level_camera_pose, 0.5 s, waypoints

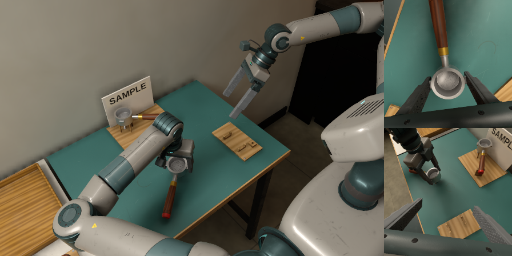R 116 727 805, -51 84 -18, -8 17 98, 128. L -68 905 675, 5 98 19, -98 1 20, 82. Base. Camera 971, -1 72 69, 100 2 0
R529682451449584482492517598128 L483726419505598519402501520082 B500500500

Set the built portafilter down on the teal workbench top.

R532685453455588488468497595128 L483731419504598519402501519072
